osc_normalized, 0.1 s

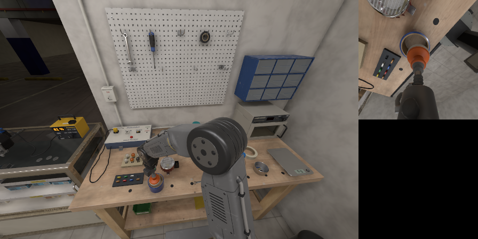R 397 236 123, -1 0 -100, -66 -75 0, 0. Base. Camera 28 142 723, 82 -9 -56, -11 -99 0

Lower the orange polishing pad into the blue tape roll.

[0.012, 0.000, -0.019, 0.000, 0.000, 0.000, 1.00, 0.000, 0.000, 0.000]
